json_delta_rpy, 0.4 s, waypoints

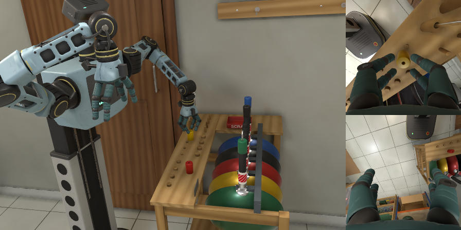R 369 -271 493, 0 0 -100, 0 100 0, 112, tips 19 -66 131, 19 66 131, -19 66 131, -19 -66 131. L 234 443 63, 0 0 -100, 52 85 0, 30, tips 18 22 131, 19 -25 131, -19 -23 131, -19 23 131. Base. Camera 947 -973 847, -45 80 -40, 88 46 -8

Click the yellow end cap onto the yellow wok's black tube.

{"right": {"position": {"x": -0.1, "y": 0.1, "z": 0.0}, "thumb": {"thumb_x": 0.0, "thumb_y": 0.1, "thumb_z": 0.0}, "index": {"index_x": 0.0, "index_y": -0.1, "index_z": 0.0}, "middle": {"middle_x": 0.0, "middle_y": -0.1, "middle_z": 0.0}, "ring": {"ring_x": 0.0, "ring_y": 0.1, "ring_z": 0.0}}, "left": {"position": {"x": -0.6, "y": -0.5, "z": -21.4}, "rotation": {"roll": 0.2, "pitch": -0.2, "yaw": 0.0}, "grip": 0.15, "thumb": {"thumb_x": 0.0, "thumb_y": -8.1, "thumb_z": 0.0}, "index": {"index_x": 0.0, "index_y": 6.3, "index_z": 0.0}, "middle": {"middle_x": 0.0, "middle_y": 7.9, "middle_z": 0.0}, "ring": {"ring_x": 0.0, "ring_y": -6.8, "ring_z": 0.0}}, "base": {"forward": -0.1, "left": 0.2, "turn_left": 0.0}}
